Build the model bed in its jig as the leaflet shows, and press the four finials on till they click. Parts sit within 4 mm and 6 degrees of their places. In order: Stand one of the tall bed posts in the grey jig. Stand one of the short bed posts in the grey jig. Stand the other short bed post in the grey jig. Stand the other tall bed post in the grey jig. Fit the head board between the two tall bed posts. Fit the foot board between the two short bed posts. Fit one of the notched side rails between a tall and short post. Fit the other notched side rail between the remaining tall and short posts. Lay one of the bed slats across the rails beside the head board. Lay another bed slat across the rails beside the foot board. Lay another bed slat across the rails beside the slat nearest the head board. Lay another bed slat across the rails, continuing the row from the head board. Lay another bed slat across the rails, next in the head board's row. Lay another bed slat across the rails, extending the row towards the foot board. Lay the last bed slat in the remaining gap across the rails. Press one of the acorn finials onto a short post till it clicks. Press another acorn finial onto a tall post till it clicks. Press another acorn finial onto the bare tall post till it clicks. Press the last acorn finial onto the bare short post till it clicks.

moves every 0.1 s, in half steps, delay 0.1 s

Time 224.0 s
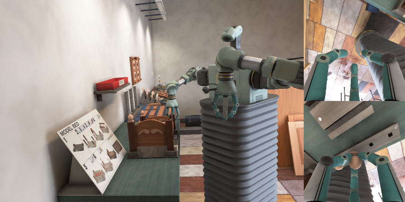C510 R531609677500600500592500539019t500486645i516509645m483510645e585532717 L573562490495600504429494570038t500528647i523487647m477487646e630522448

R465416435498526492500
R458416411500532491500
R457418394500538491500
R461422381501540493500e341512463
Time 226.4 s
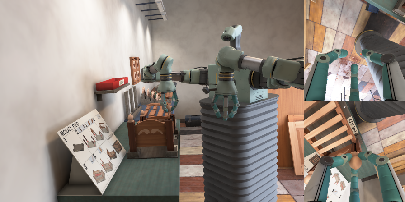C510 R517564547500600501544501410019t500486645i516509645m483510645e495521611 L573562489495600504429494570038t500528647i523487647m477487646e631522447

Rm531485478
hold
R500498504498500501500
hold
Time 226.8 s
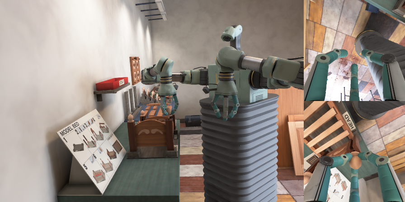C510 R517566543500600500540500408019t500486645i516509645m483511645e495523607 L573562489495600504429494570038t500528647i523487647m477487646e631522447

hold
R501502506492500497500
R501506511488500495500t500520489i468486477
R499510512488500495500
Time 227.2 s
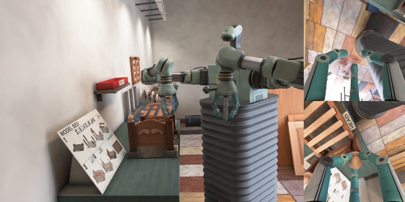C510 R517566543500600499540499408019t500486645i516509645m483511645e495524608 L573562489495600504429494570038t500528647i523487647m477487646e631522447

R500510509
R499508503
R503510501
R503510501
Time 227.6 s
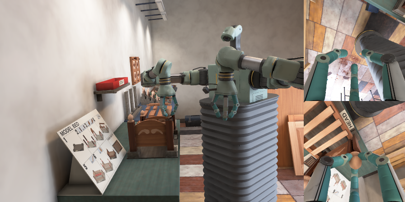C510 R516568544503600494540493408019t500486645i516510645m483511645e494528612 L573562489495600504429494570038t500528647i523487647m477487646e631522447

R503510501
R501506502
Rt500519489m532485478
hold
